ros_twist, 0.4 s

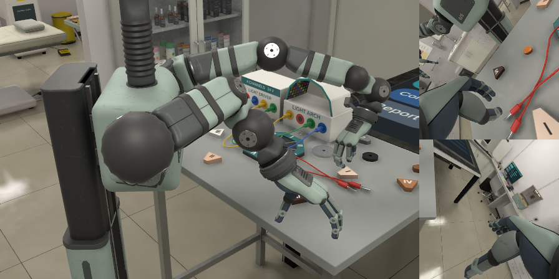R 373 -302 203, 0 0 -100, 96 -30 0, 81, tips 13 -10 103, 18 89 104, 3 90 105, -11 90 102. L 554 122 86, 3 -1 -100, 77 64 1, 23, tips 13 -22 104, 20 -57 105, 5 -57 105, -8 -34 55. Base. Camera 224 -993 718, -2 89 -45, 100 1 -3

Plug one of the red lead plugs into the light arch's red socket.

right_twist: {linear: {x: 0.006, y: -0.003, z: -0.003}, angular: {x: 0.00, y: 0.01, z: 0.00}}
right_gripper: {position: 0.081}
right_thumb: {thumb_x: 0.000, thumb_y: 0.000, thumb_z: 0.000}
right_index: {index_x: 0.000, index_y: 0.000, index_z: 0.000}
right_middle: {middle_x: 0.000, middle_y: 0.000, middle_z: 0.000}
right_ring: {ring_x: 0.000, ring_y: 0.000, ring_z: 0.000}
left_twist: {linear: {x: 0.006, y: -0.002, z: -0.003}, angular: {x: 0.00, y: 0.00, z: 0.00}}
left_gripper: {position: 0.022}
left_thumb: {thumb_x: 0.000, thumb_y: 0.000, thumb_z: 0.000}
left_index: {index_x: 0.000, index_y: 0.000, index_z: 0.000}
left_middle: {middle_x: 0.000, middle_y: 0.000, middle_z: 0.000}
left_ring: {ring_x: 0.000, ring_y: 0.000, ring_z: 0.000}
cmd_vel: {linear: {x: 0.001, y: -0.001}, angular: {z: 0.000}}
